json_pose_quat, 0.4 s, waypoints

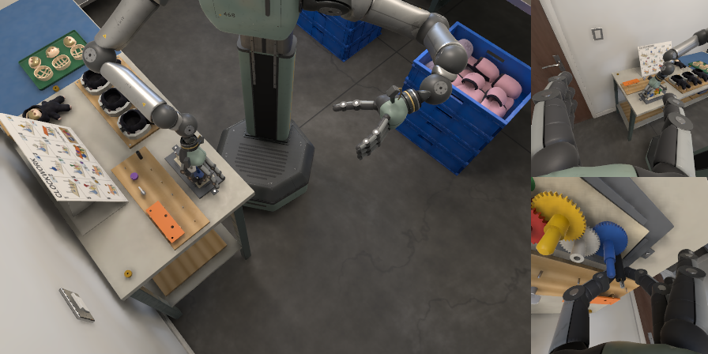R 489 -125 853, 38 12 -92, -6 99 11, 8, tips 0 -13 144, 23 87 141, 0 12 146, -23 77 145. L 438 345 1270, 52 -82 -25, -86 -51 -10, 126, tips 0 76 145, 23 -74 147, 0 -74 147, -23 -74 147. Base. Camera 1028 262 2175, -41 -10 -91, -21 98 -1
{"right": {"position": [0.489, -0.125, 0.853], "rotation": [0.197, -0.021, 0.978, 0.059], "gripper": 0.008, "thumb": [0.000, -0.013, 0.144], "index": [0.023, 0.087, 0.141], "middle": [0.000, 0.012, 0.146], "ring": [-0.023, 0.077, 0.145]}, "left": {"position": [0.438, 0.345, 1.270], "rotation": [0.268, 0.671, -0.417, 0.551], "gripper": 0.126, "thumb": [0.000, 0.076, 0.145], "index": [0.023, -0.074, 0.147], "middle": [0.000, -0.074, 0.147], "ring": [-0.023, -0.074, 0.147]}, "base": [0.000, 0.000, 0.000]}

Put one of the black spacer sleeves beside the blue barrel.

{"right": {"position": [0.488, -0.124, 0.851], "rotation": [0.197, -0.021, 0.978, 0.060], "gripper": 0.011, "thumb": [0.000, -0.014, 0.144], "middle": [0.000, 0.014, 0.146], "ring": [-0.023, 0.077, 0.146]}, "left": {"rotation": [0.267, 0.671, -0.418, 0.551]}}
